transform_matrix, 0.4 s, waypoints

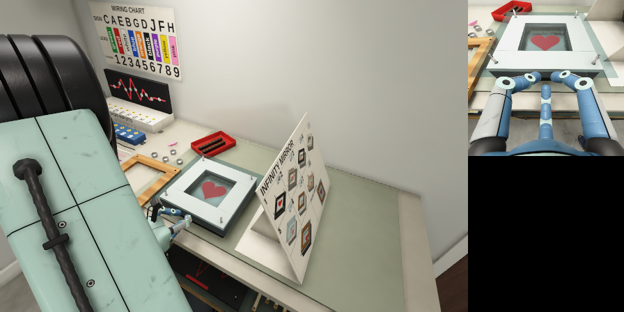R 406 112 914, 76 -47 -45, -65 -62 -45, 17, tips 0 -18 146, 15 9 147, -12 7 145. Base. Camera 9 0 1445, 79 -7 -61, -6 -100 3
matrix: 0.066 -0.647 0.760 0.406 -0.628 -0.619 -0.472 0.112 0.776 -0.445 -0.447 0.914; gripper: 0.017; thumb: 0.000 -0.018 0.146; index: 0.015 0.009 0.147; middle: -0.012 0.007 0.145
base: 0.000 0.000 0.000

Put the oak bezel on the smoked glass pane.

matrix: 0.026 -0.622 0.783 0.385 -0.602 -0.635 -0.484 0.111 0.798 -0.459 -0.390 0.941; gripper: 0.020; index: 0.015 0.009 0.146; middle: -0.015 0.009 0.146
